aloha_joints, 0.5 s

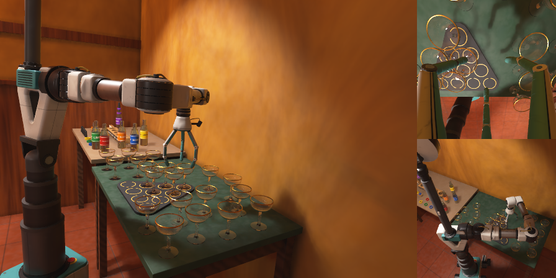R joints 90 97 -89 114 -90 88 -15, 353 -454 184, -1 1 -100, -84 -54 0, 103, tips 0 -58 200, 50 29 200, -50 29 200. Torso joints 320. Base. Camera -574 -1139 534, 84 50 -20, 52 -85 7
[1.575, 1.688, -1.548, 1.990, -1.576, 1.543, -0.268, 0.59, 0.000, -0.058, 0.200, 0.050, 0.029, 0.200, -0.050, 0.029, 0.200, 0.320, 0.000, 0.000, 0.000]

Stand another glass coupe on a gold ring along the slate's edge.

[1.523, 1.739, -1.511, 1.631, -1.562, 1.527, -0.676, 0.59, 0.000, -0.058, 0.200, 0.050, 0.029, 0.200, -0.050, 0.029, 0.200, 0.320, 0.000, 0.000, 0.000]
